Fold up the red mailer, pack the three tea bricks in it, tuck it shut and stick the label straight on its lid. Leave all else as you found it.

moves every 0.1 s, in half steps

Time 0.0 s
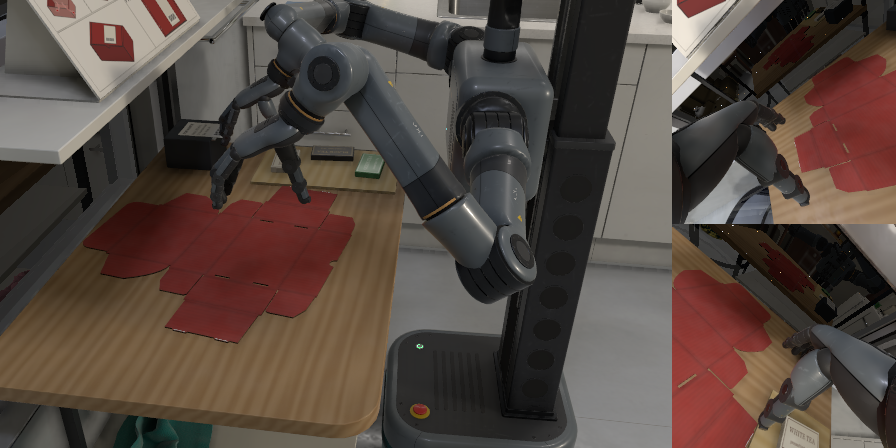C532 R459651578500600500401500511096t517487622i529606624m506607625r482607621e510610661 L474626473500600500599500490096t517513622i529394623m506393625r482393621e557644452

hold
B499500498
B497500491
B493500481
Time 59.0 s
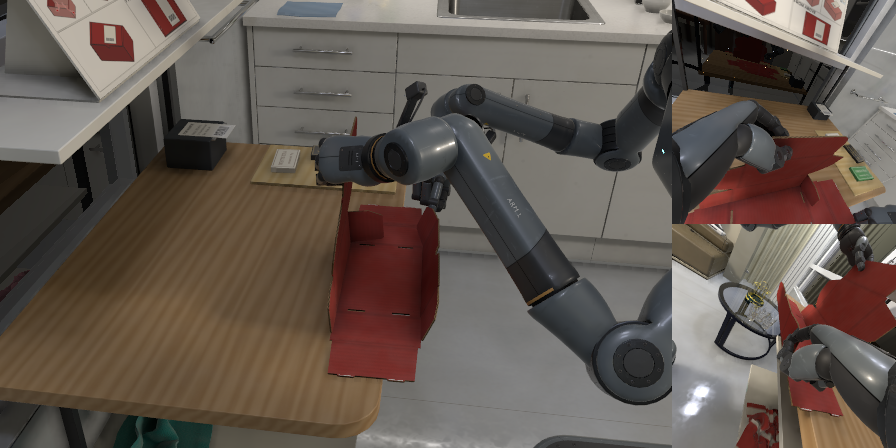C532 R548679551490597478459476412000t535577595i529609621m506540565r487537559e647655579 L505622490513557581599496487000t518456621i524443624m506441624r486440621e585644401

R441480488502494496500
R442480474501488492500
R444482461502484487500i500502499
R456488450504482486500
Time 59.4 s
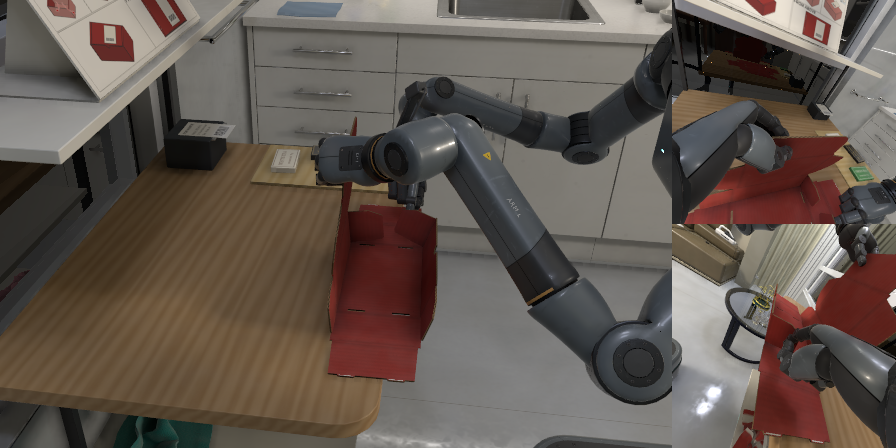C532 R538675546498598479465480408000t535577595i529608621m506540565r487537559e630651580 L505622490512557581599496488000t518456621i524443624m506441624r486440621e585644401

R471492446504480486500
R487498452505484488500i500503499
R498504459505488490500
R505508466503492495500
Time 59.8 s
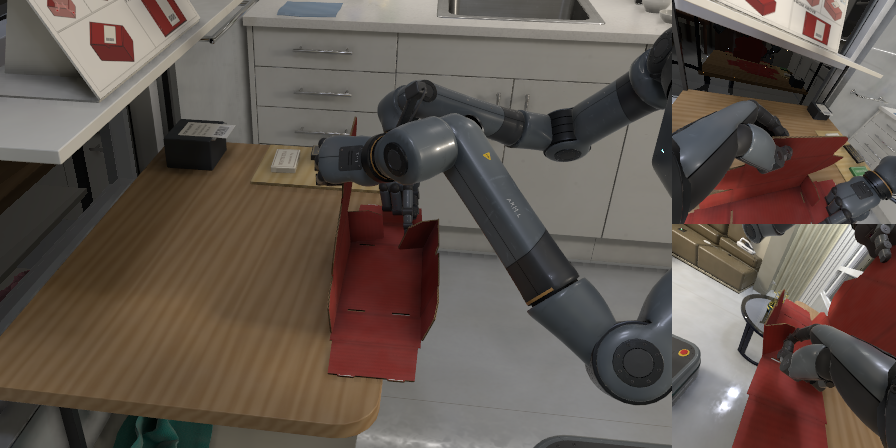C532 R534674536510598483475486404000t535577595i530610621m506540565r487537559e618648577 L505622490513557581599496487000t518456621i524443624m506441624r486440621e585644401

R509506474502492496500 Lt501480490
R509506476502492496500
R504506480502494496500
R493500504500502500500
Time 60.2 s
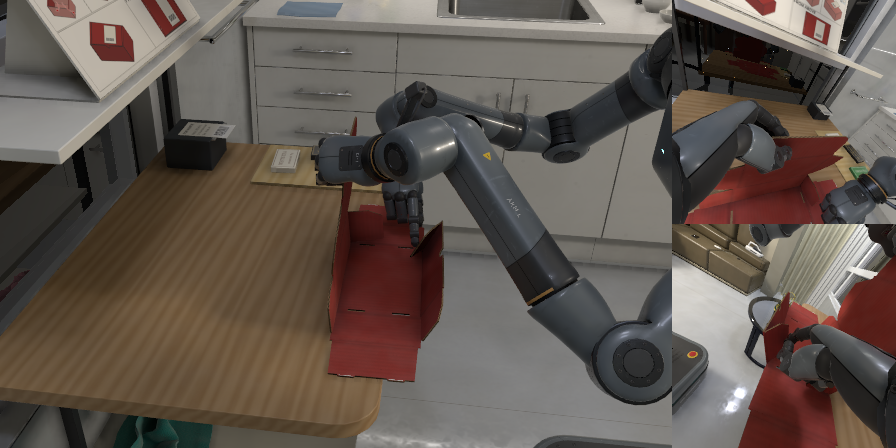C532 R536675531514598485480488403000t535577595i530611620m506540565r487537559e617648575 L505622490513557581599496487000t518456621i524443624m506441624r486440621e585644401

R484494530498508504500
R487494549497512508500e518504508
R497496554495516512500
R508502552493520514500i500499500
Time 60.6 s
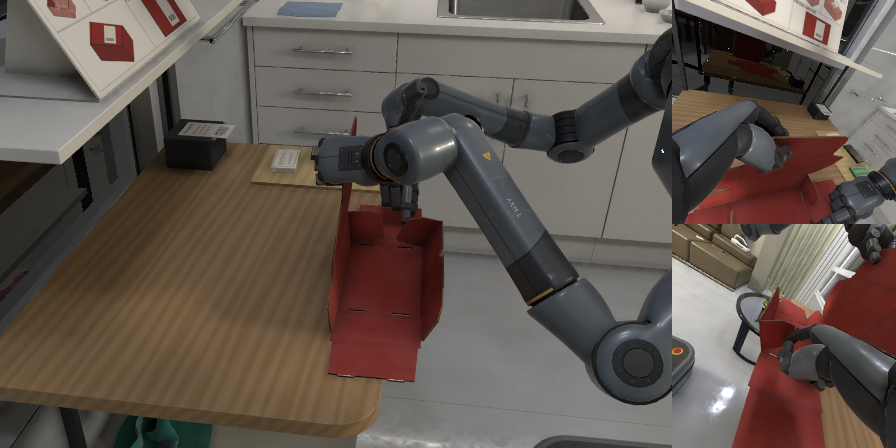C532 R534674541504598481471483406000t535577595i530611620m506540565r487537559e621649577 L505622490513557581599496487000t518456621i524443624m506441624r486440621e585644401

R518510551493522514500
R524518545491524514500
R526524541488528513500
R525526537486528515500
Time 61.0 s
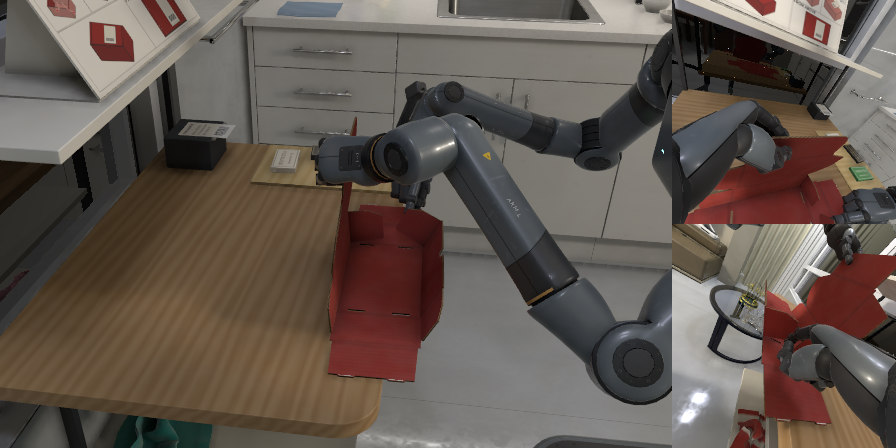C532 R539678550490596474455472415000t535577595i530610620m506540565r487537559e636654578 L505622490513557581599496487000t518456621i524443624m506441624r486440621e585644401

R526526533485526516500
R529526530480524517500
R528524526479522518500i500500501
R530524522476518518500
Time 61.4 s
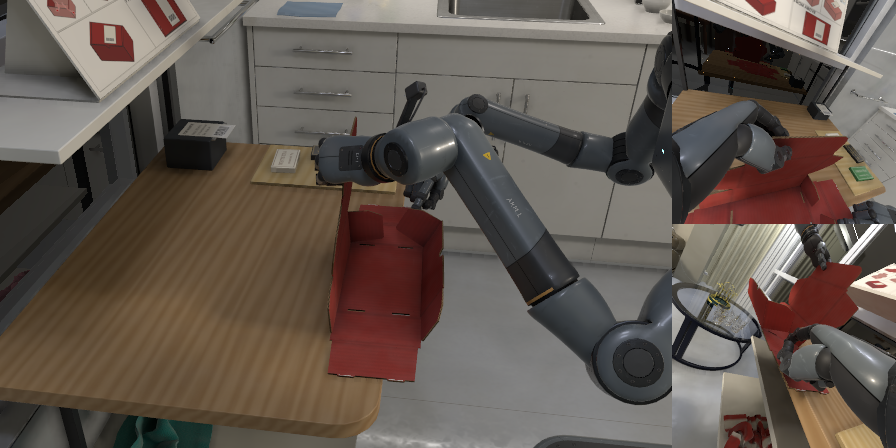C532 R544682556473590465447456427000t535577595i530611620m506540565r487537559e653659573 L505622490513557581599496487000t518456621i524443624m506441624r486440621e585644401

R530522516476514518500
R530522513476514518500i500499500
R529522509476512521500
R529522506476512521500
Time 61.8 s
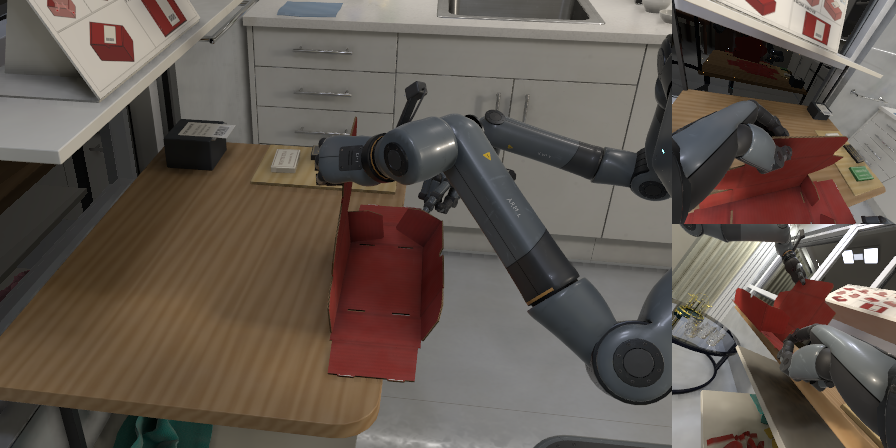C532 R552686559454575452449433445000t535577595i529610621m506540565r487537559e663663563 L505622490513557581599496487000t518456621i524443624m506441624r486440621e585644401

R530524503476514521500
R524530497477516523500
R516540494479516521500e514510456 Lt502479490r500502500
R503554492482516521500e504506475
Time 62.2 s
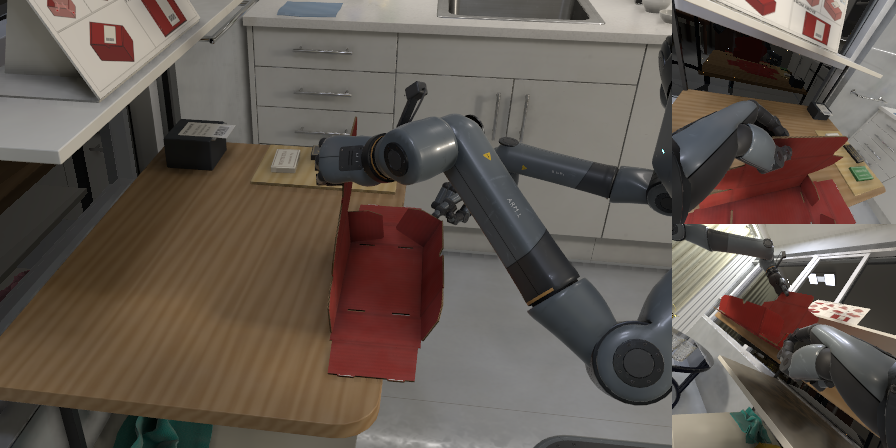C532 R556692558439559448455419461000t535577595i530610621m506540565r487537559e668665552 L505622490513557581599496487000t518456621i524443624m506441624r486439621e585644401

R494560490483518520500e495504488
R493540492489512512500e493502495
hold
R497502500
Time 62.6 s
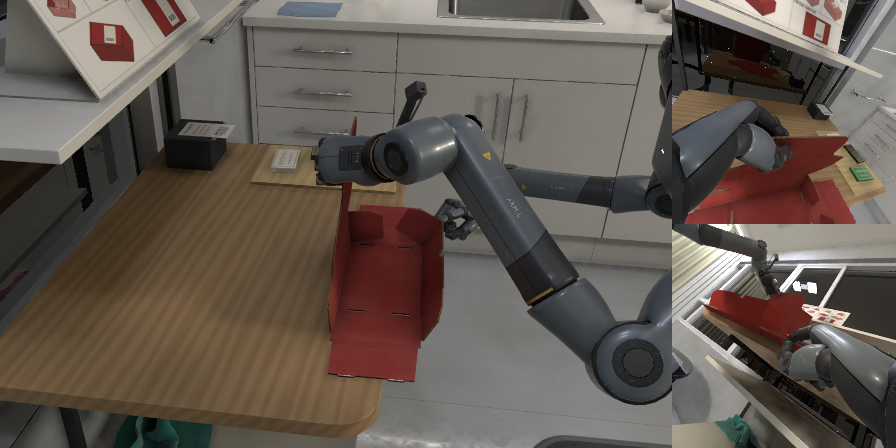C532 R555699557429548449461412472000t535577595i530610621m506540565r487537559e667666550 L505622490513557581599496487000t518456621i524442624m506441624r486439621e585644401

hold
R494502500
R476502503
R456500507
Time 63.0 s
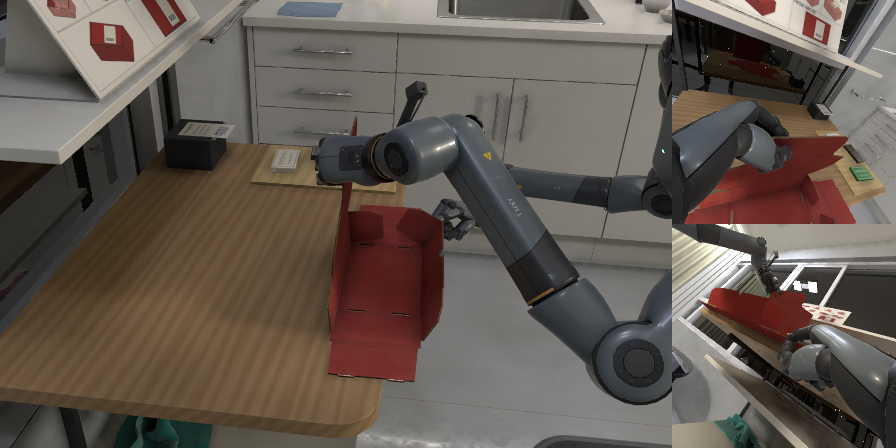C532 R552700557429548449461412472000t535577595i530610621m506540565r487537559e665666551 L505622490513557581599496487000t518456621i524442624m506441624r486439621e585644401

R451496508
R460488509
R477474507500498494500
R494460505499496487500
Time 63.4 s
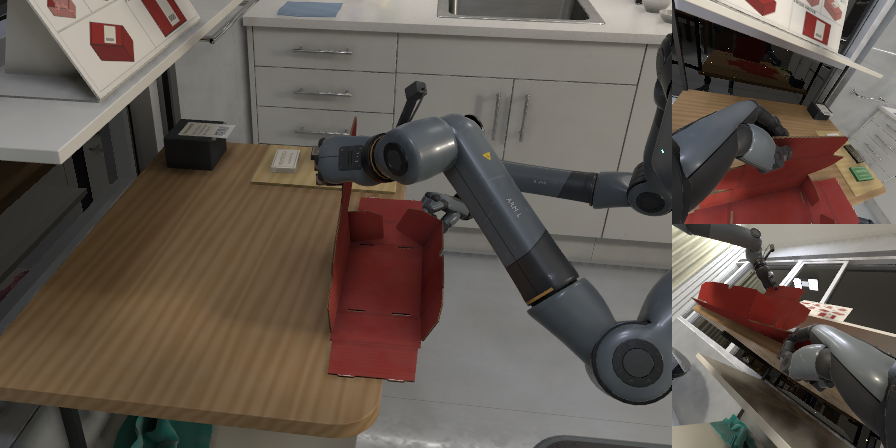C532 R545695559431550448459414471000t535577595i529610621m506540565r487537559e659666554 L505622490513557581599496487000t518456621i524442624m506441624r486439621e585644401

R504448502497494479500 Lr500503499
R509440498498494470500
R508440491497496466500e538476549
R505440485494498466500i500502499e534472550
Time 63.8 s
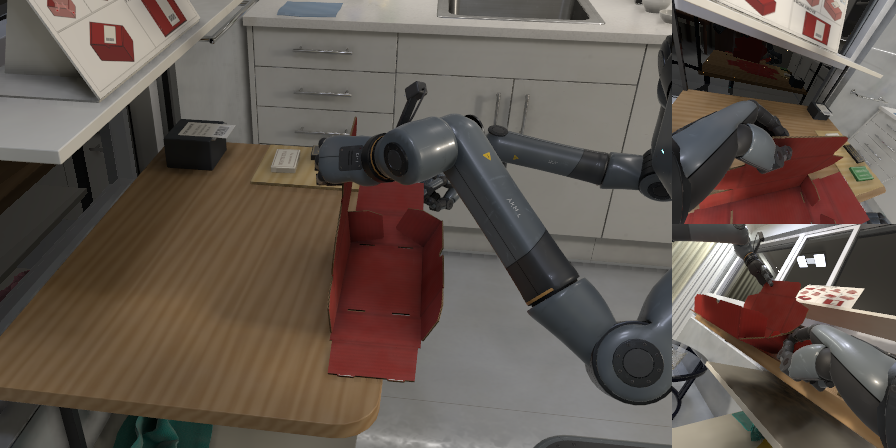C532 R547683558446563444441424471000t535577595i529609621m506540565r487537559e667663562 L505622490513557581599496487000t518456621i524442624m506441624r486440621e585644401

R504442478494502466500
R502444469494508466500
R501448462495514467500i500503499
R498450459497518473500
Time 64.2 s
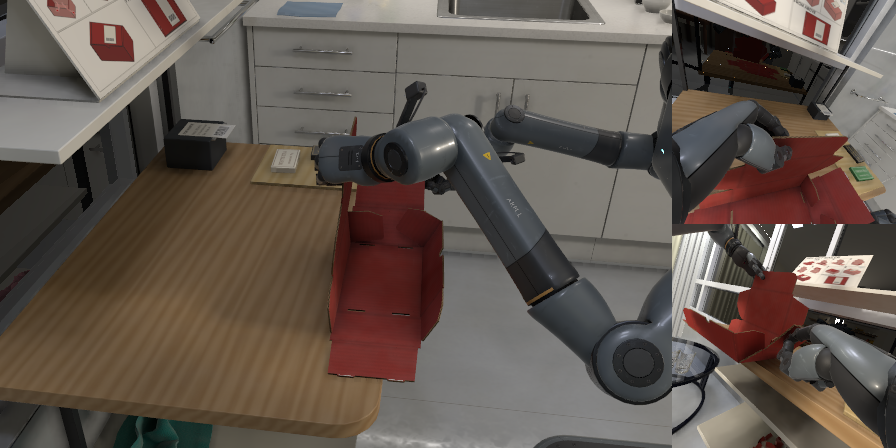C532 R548673552458572445424439477000t535577595i529609621m506540565r487537559e673656571 L505622490513557581599496487000t518456621i524442624m506441624r486440621e585644401

R497468473498512483500
hold
R497502500
hold
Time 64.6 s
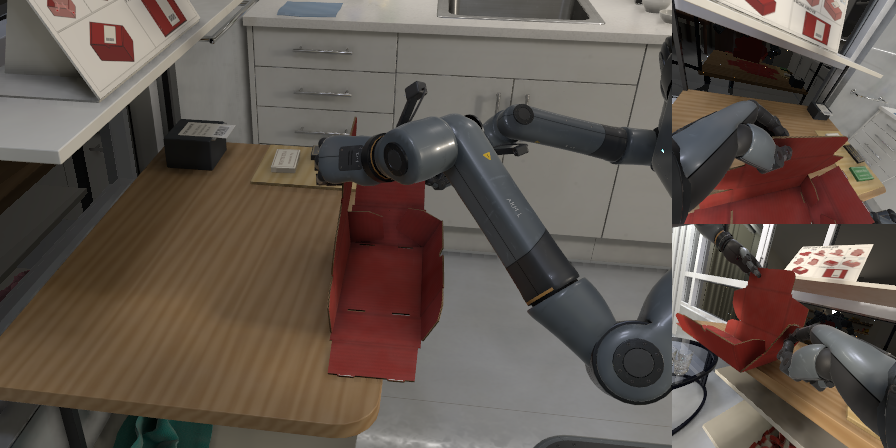C532 R548669549461575446419444482000t535577595i530610621m506540565r487537559e674654573 L505622490513557581599496487000t518456621i524442624m506441624r486440621e585644401

Ri500499500
Rt500493508i500499501m500499504r500500501
Rt497473523i500498502m500501523r501496512
Rt490439530i500496502m500527551r500508542
R499502498500500500500t486429521i500497502m500560553r497543559
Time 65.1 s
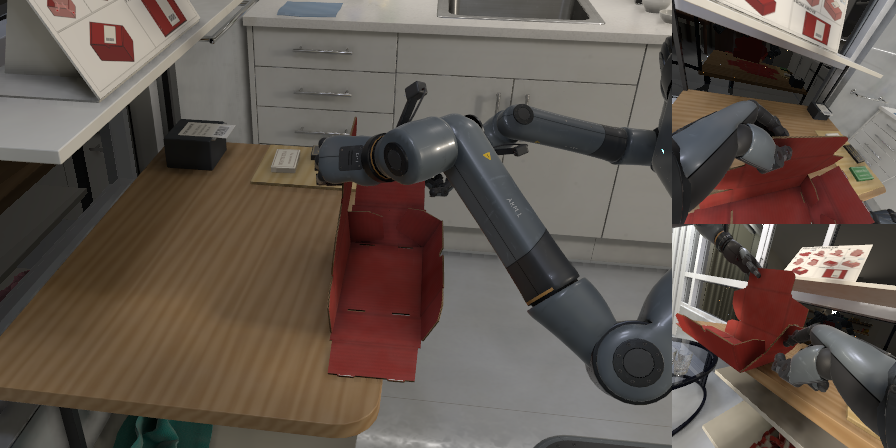C532 R548669549461575446419444482008t532550618i529608622m506542593r488533577e674655573 L505622490513557581599496487000t518456621i524442624m506441624r486440621e585644401

Rt486445506i500498501m500557532r495570545
Rt490464496m500536508r495560518 Lt503479489r500503499
Rt495481495m500518499
Rt498490497m500510499r499511498
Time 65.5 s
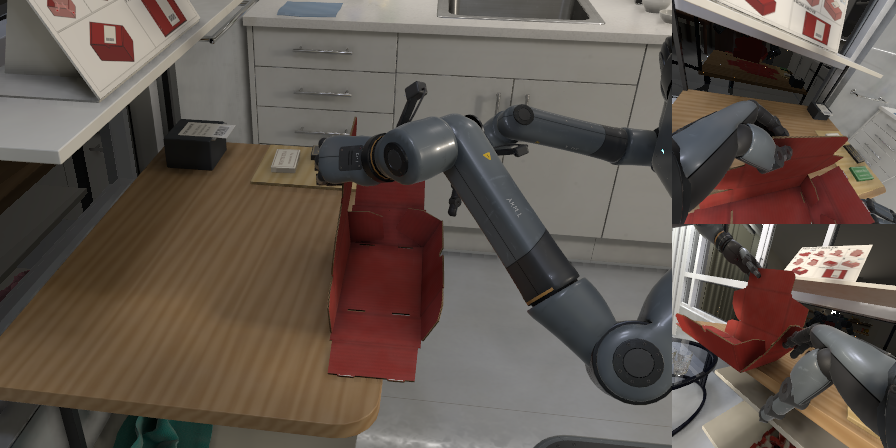C532 R548669548461574446419444482096t518491623i529606623m506601625r482603622e674655573 L505622490513557581599496487000t518456621i524442624m506441624r486440621e585644401

hold
hold
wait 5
Ri500500499
Rt500504501i500496501m500496500r500496500
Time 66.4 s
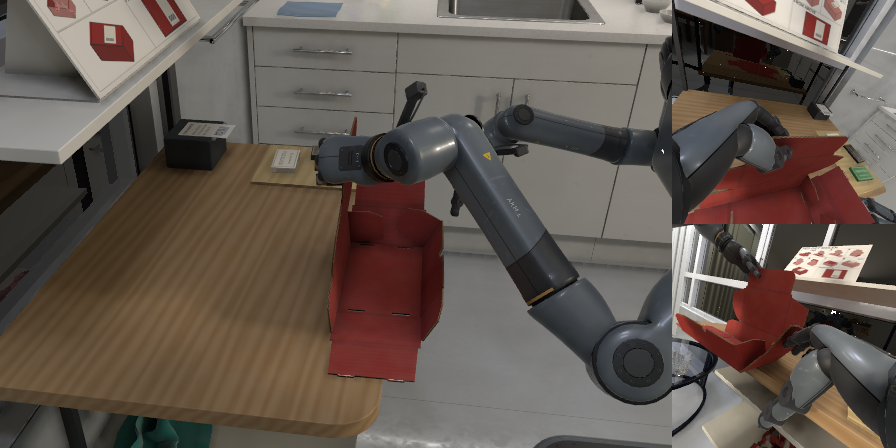C532 R548669548461574446419444482096t517487622i529605623m506607624r482607621e674655573 L505622490513557581599496487000t518456621i524442624m506441624r486440621e585644401

R495496488503512497500t500502501m500498500r500498500
R492488473505526493500t500504501i499493502m500496500r500496500
R490480461506534495500i499494502m500498500r500498500
R487478458506538495500t500504501i499495502r500499500
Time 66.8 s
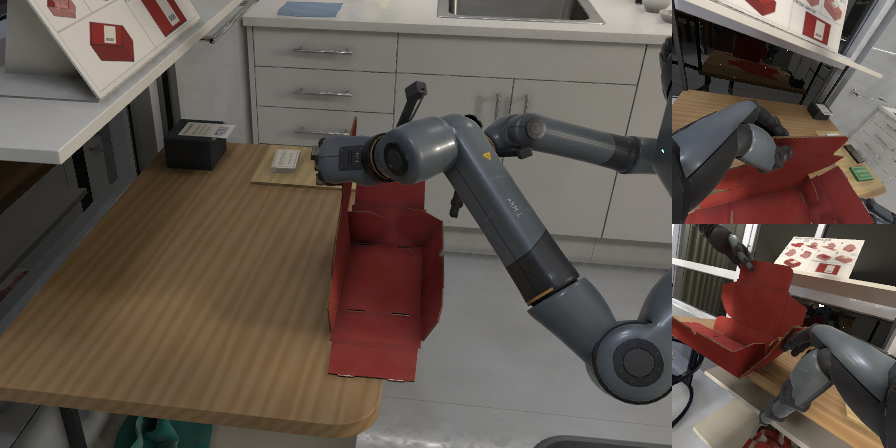C532 R547667544456577455415448494092t517491623i528598625m506603624r482602621e676658566 L505622490513557581599496487000t518456621i524442624m506441624r486440621e585644401

R487478458507538496500i500501500m500498500r500498500
R487478455509536498500t499502500i500503499r500499500
R489482454510532499500t499504501i501505499r500497500e490520383
R489486451514528504500t500510502i501500500m500498501e495506406
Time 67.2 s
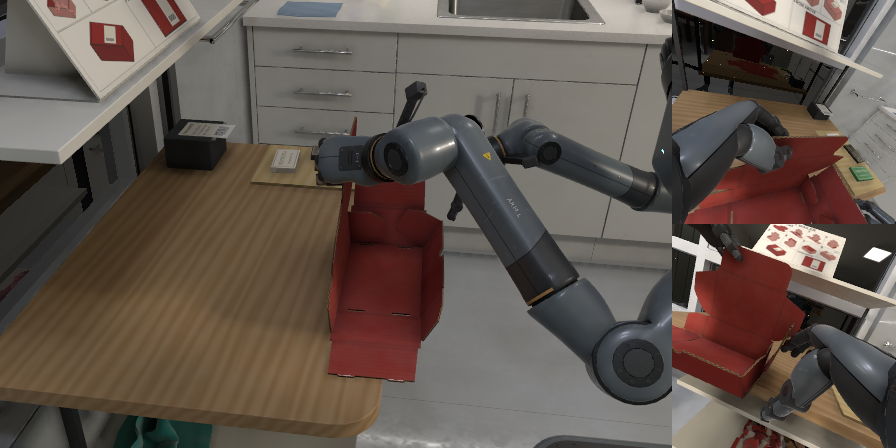C532 R545663535448581472415449513088t517495624i528598626m506601624r483601621e674665539 L505622490513557581599496487000t518456621i524442624m506441624r486440621e585644401

R486490451517526504500t500513502i500496501m500496501e495500419
R486494454515522502500t500514501i500493501m500495500r500499500e490496429
R478498460513516499500t500511501i500495501e479500455
R470500465510508496500t500488498i500505498m500502500e465508488
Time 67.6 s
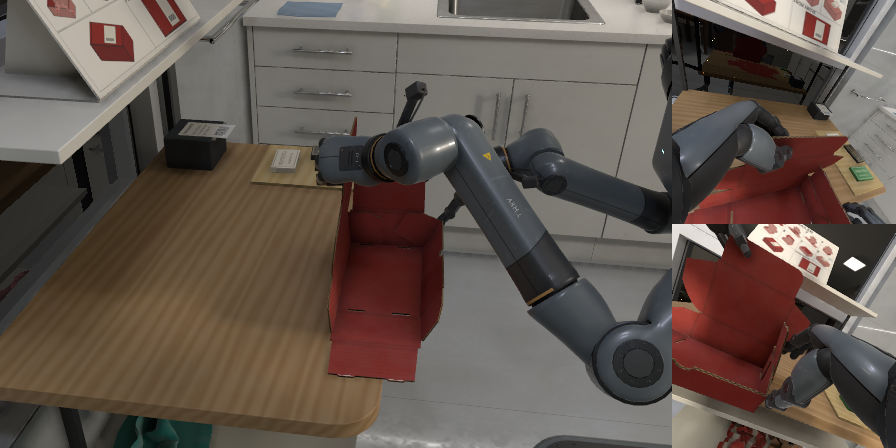C532 R542662527443582491419446522068t516510625i528592627m506596625r483599621e672665524 L505622490513557581599496487000t518456621i524442624m506441624r486440621e585644401

R462502469509494492500t501483498i501507497m500503500e448516538
R459506475508480488500t503483497i501508497e435520584
R464508481508470485500t504490498i501506498e430514615
R474510486511468482500e432502616
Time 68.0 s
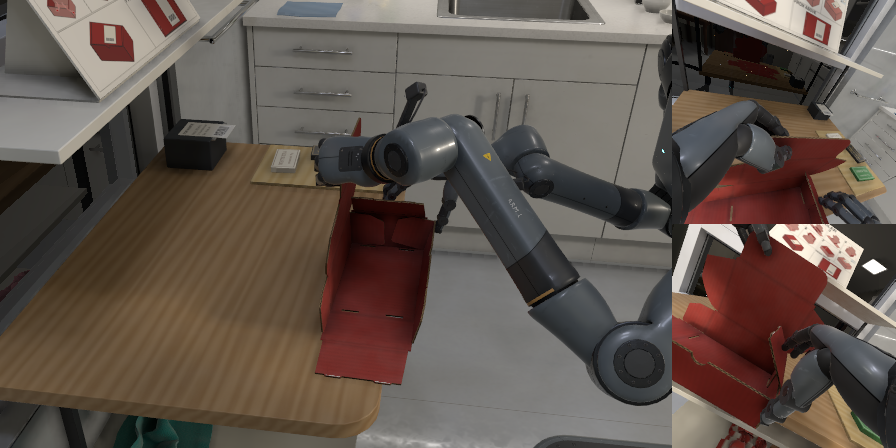C532 R535662521451587490413452508093t517490622i529601624m506599625r483599621e660669539 L505622490512557581599496488000t518456621i524443624m506441624r486439621e585644401

R481510487513470478500t502500500i500501500e433494591
R484510488514470477500
R488510486514472477500t500504501i500498501
R492512488517476477500m500501500r500501500
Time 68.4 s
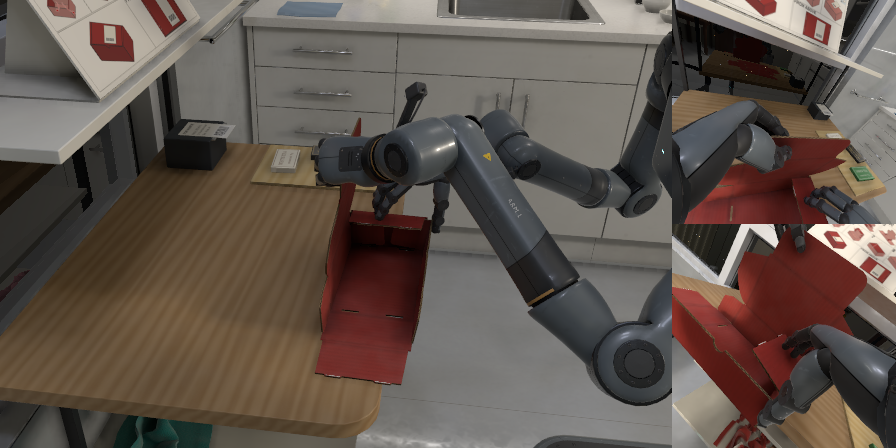C532 R533664518467594491407466484095t518489622i529602624m506600624r483599621e646667554 L505622490512557581599496488000t518456621i524443624m506441624r486439621e585644401

R494514490520476477500t499504501m500501500
R495516491523476480500t499504501r500501500
R502514493519472486500r500501500
R509512495512468489500t499503501
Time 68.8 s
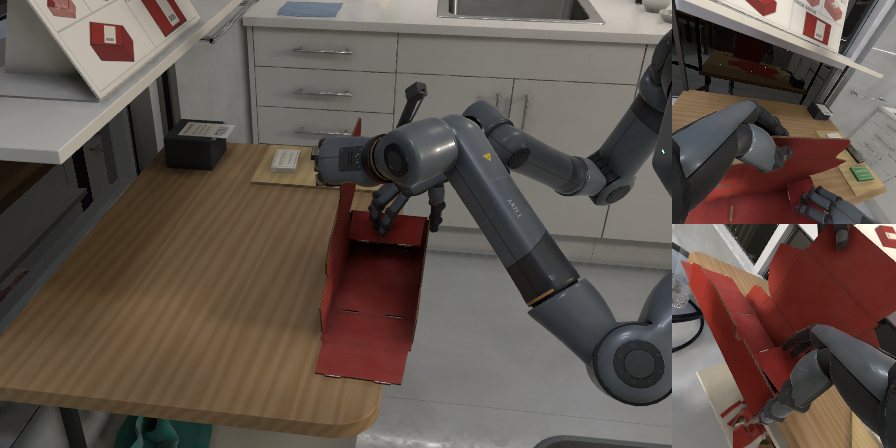C532 R533666517481598501409483463092t518492623i529601624m506602624r483600621e635663561 L505622490512557581599496487000t518456621i524443624m506441624r486439621e585644401

R511510504505464493500t498502501
R509510513499462496500t499503501i500498501m500498501r500499500
R502510520496464495500t500501500m500496500
R494508524495464494500m500497501
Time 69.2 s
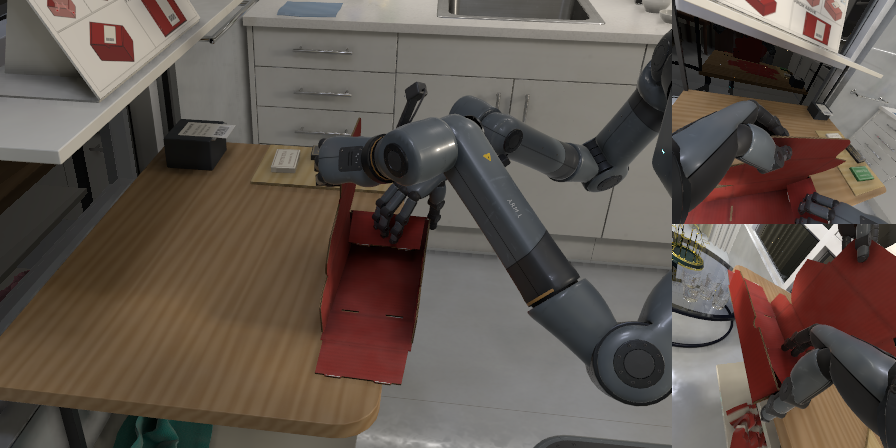C532 R535668518484599499420486442090t517495624i528600625m506603624r483601621e635660568 L505622490512557581599496487000t518456621i524443624m506441624r486439621e585644401

R489508523496464493500t500502500i500497500m500494500r500496500
R484508522496464493500t500505501m500498500r501494500
R479510518496464493500t500514502i500493501m500496500
R477510513496466493500t500513501i500494501m500497500r500497501
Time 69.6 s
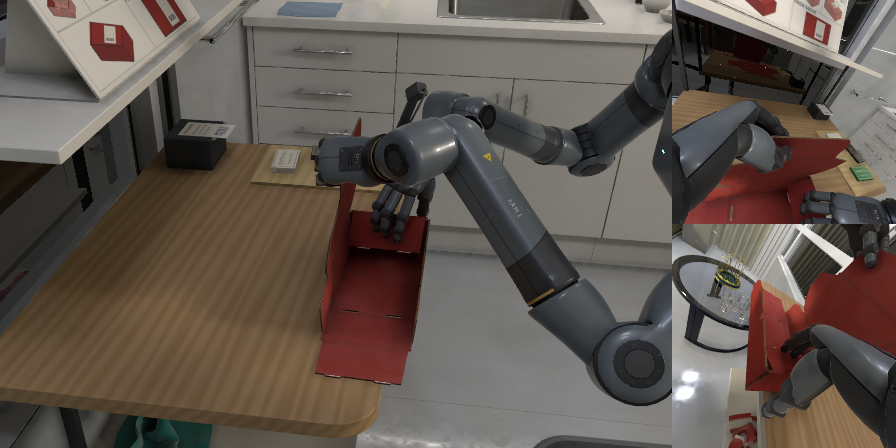C532 R533669522489599492439487422082t517498624i528596625m506599624r483597620e629655574 L505622490512557581599496487000t518456621i524443624m506441624r486439621e585644401

R475510511499470493500t500503500i500498500m500498500r500497501
R477510510499472496500
R478510509497474497500t500497499i500500499m500499500r500499500
R480508504499476498500i500499500
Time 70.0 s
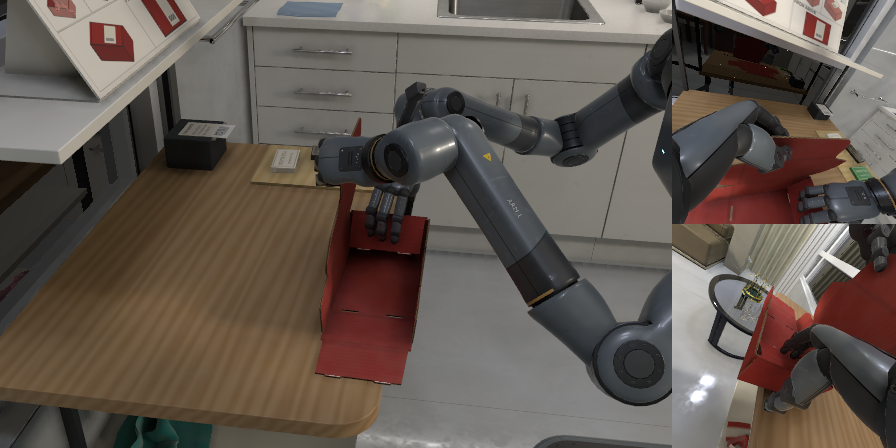C532 R529670524494599488461486409074t517504625i528593625m506597624r483595621e620650575 L505622490512557581599496487000t518456621i524443624m506441624r486439621e585644401

R483508502500476497500t500501499i500498500m500498500r500499500
R487508501502478499500t500502500i500497500m500497500
R492510499502480499500t500503500i500496500m500497500
R496510498502482499500t500503500i500496500m500497500r500499500
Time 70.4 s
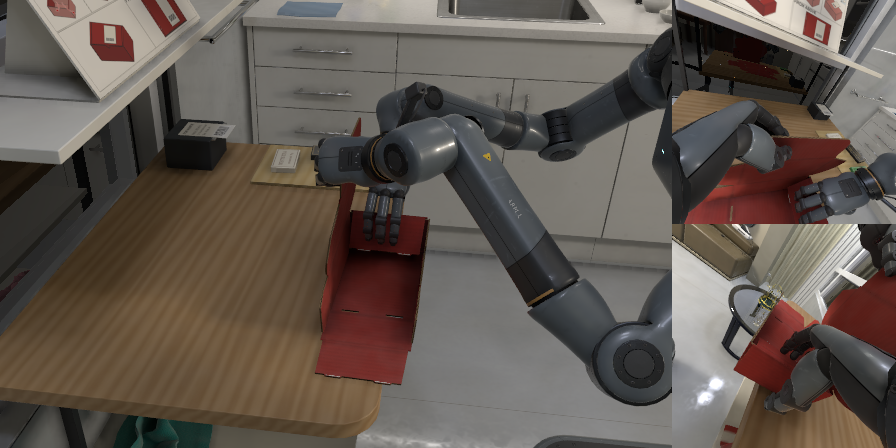C532 R526671524497599487477487404070t517506624i528592625m506594624r483595621e614647574 L505622490512557581599496487000t518456621i524443624m506441624r486439621e585644401

R497508497504488499500t500503500i500496500m500497500
R500508497507492499500i500496500m500497500
R499508498509496498500t500503499i500495500m500497500r500499500
R499510498509498498500m500497500
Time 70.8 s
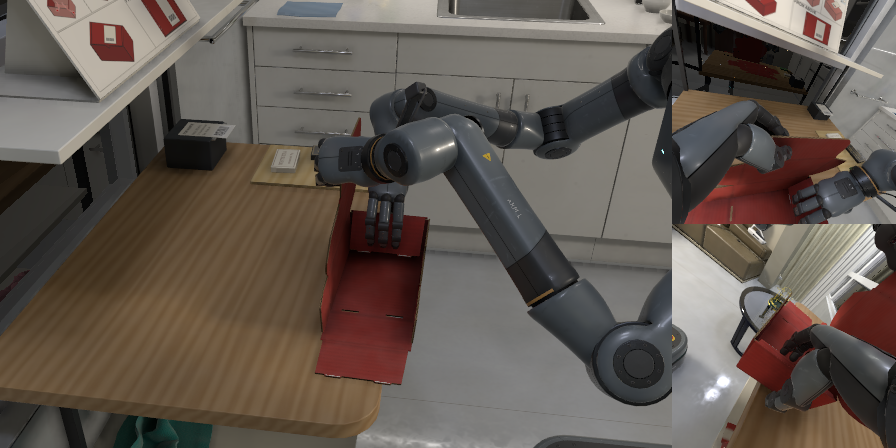C532 R526672523498600491484491402063t517510624i527589625m506590624r483594621e611646574 L505622490512557581599496487000t518456621i524443624m506441624r486439621e585644401

R499508498507500499500t500503499i500495500m500497500r500499500
Rt500504500i500494500m500496500r500499500
Rt500504500i500494500m500496500
Rt500504500i500494500m500496500r500499500
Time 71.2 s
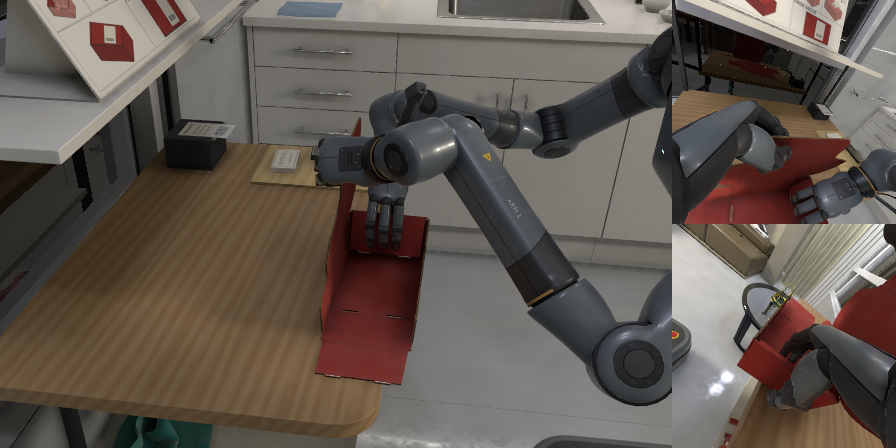C532 R526673523499600494484494402056t517513623i527586624m506587624r483593621e610645574 L505622490512557581599496487000t518456621i524443624m506441624r486439621e585644401

Rt500503500i500494500m500496500
Rt500503500i499494500r500499500
Rt500503500i499494500m500497500r500499500
Rt500503500i500494500m500497500
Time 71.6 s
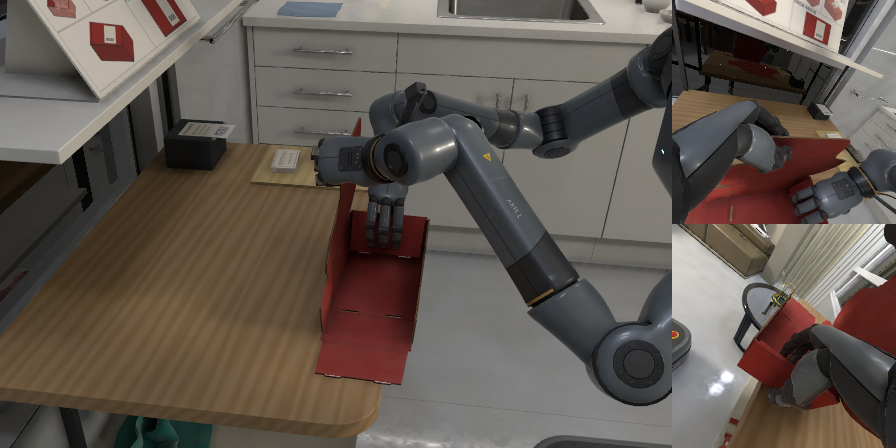C532 R526673523499600494484494402048t517518623i527582625m506583624r483592621e610645574 L505622490513557581599496487000t518456621i524443624m506441624r486439621e585644401

Rt500503500m500497500r500499500
Ri500494500m500497500r500499500
Rt500502500m500497500r500499500
Rt500502500i500494500m500497500r500499500
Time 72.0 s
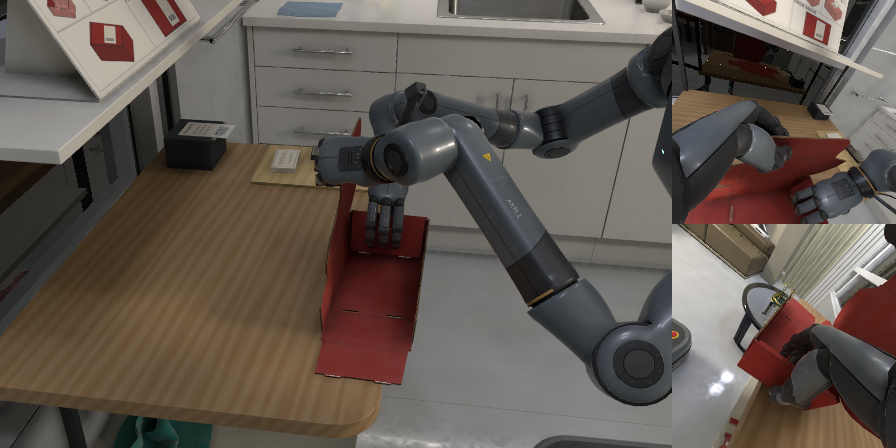C532 R526673523499600494484494402042t517520623i527579625m506580625r483591621e610645574 L505622490513557581599496487000t518456621i524443624m506441624r486439621e585644401

Rt500503500m500497500r500499500
Rt499496500i500498500r501487500
Rm500498500r501487500
Rt500499500i500498500m500499500r500499500
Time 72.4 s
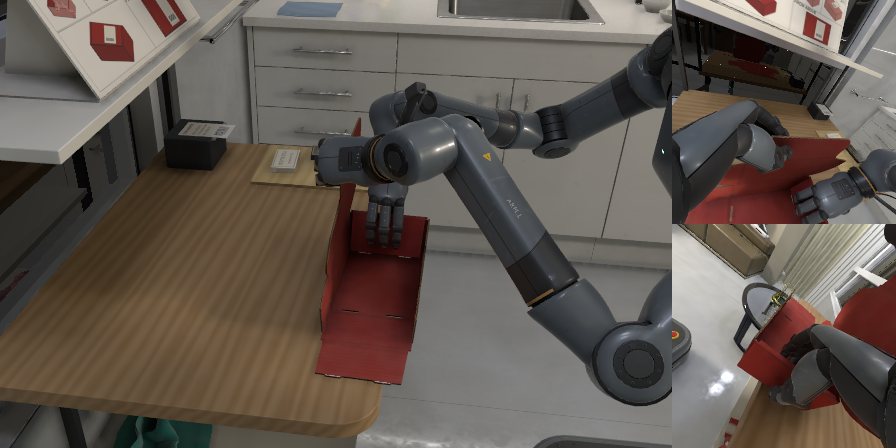C532 R526673523499600494484494402042t517519623i526578625m506578625r484581621e610645574 L505622490513557581599496487000t518456621i524443624m506441624r486439621e585644401

Rt500507499i500495499m500498499r500501500
Rr500495500
Rr501489500
R497502503502500499500t500503500m500498500r501491500 L498514504
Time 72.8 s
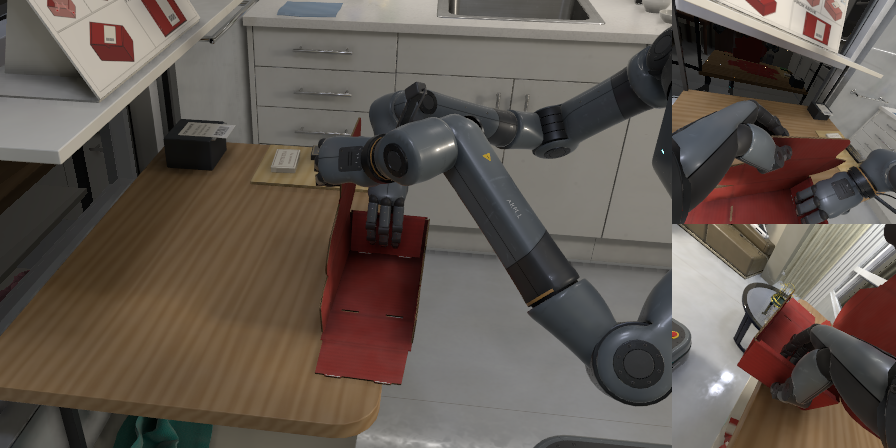C532 R526673523499600494484494402035t517525623i526577624m506577624r485578621e610645574 L505622490513557581599496487000t518456621i524443624m506441624r486439621e585644401

R496506498511500498500i500496500 L495514504
R496510493521500497500r500499500 L494514505t503480490i499514494r500505498
R496510495519502497500t500502500i500496500m500498500r500499500 L491514505
R497508500510502499500t500503500m500498500r500499500
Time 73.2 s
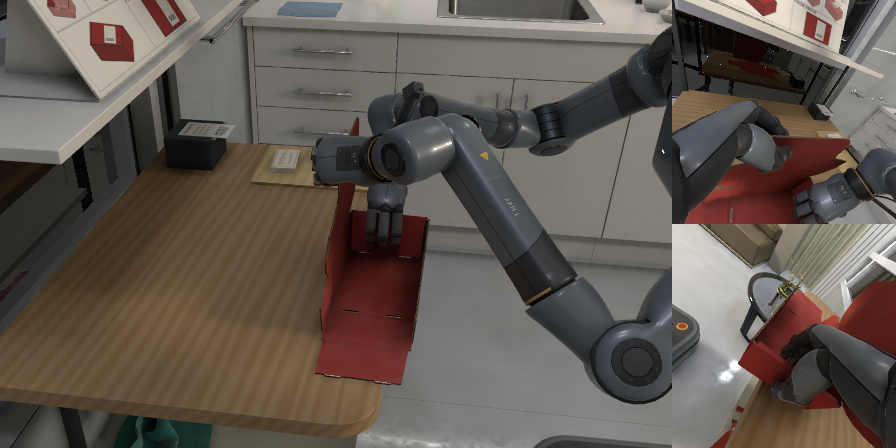C532 R526674522501600505483505402032t517526623i526574624m506575624r485573621e608644573 L504622490513557581599496487000t518456621i524443624m506441624r486439621e584643402

R498504504502500499500t501505499i500496500m500498500 L495514504
R500502506496500501500t501506499i500496500m500497500r500498500
R499502508491500502500t501507499i500494499m500497500 L498514504
R499502508489500502500t500507499i499493499m500497500r500498499
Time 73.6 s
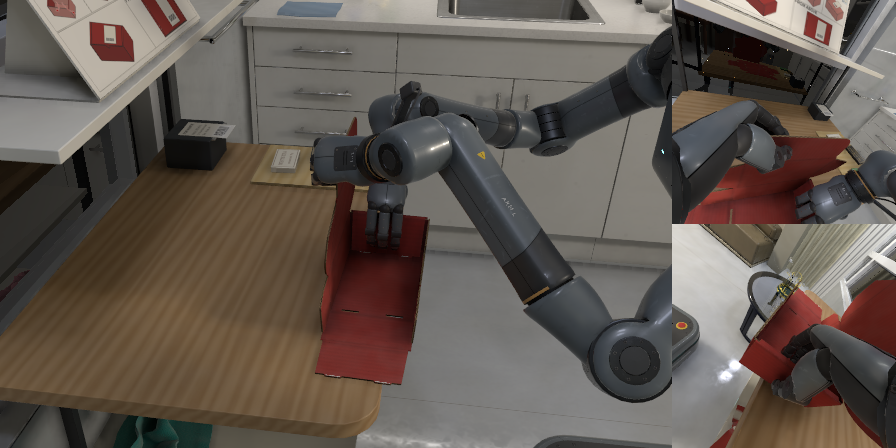C532 R526675523500600503483503402025t517530623i526572625m506572624r485571621e609644574 L503622490513557581599496487000t518455621i524443624m506441624r486440621e584643402

R499502508483500502500t500507498i499493498m500497499r500498499 Lr500503499
R501500510480500502500t500508498i499493499m500496500
R501500510479500503500t501508498i499492499
R499500511477500504500t501508498i499491498m500496499
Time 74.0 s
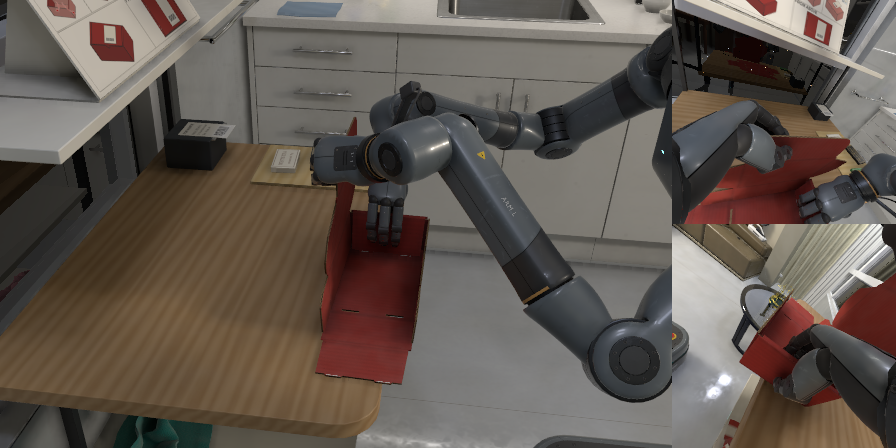C532 R527675524498599489483489402020t517533622i526570625m506570625r485569620e612646574 L503622490513557581599496487000t518455621i524442624m506441624r486440621e584643402

R499498511470500505500t501509497i499490497m500495498r500499500
R501496513467500505500t501510497i499489497m500494498r500498500
R501496510466500506500t501511497
R499496508467500505500t502512497i499489498r500497500
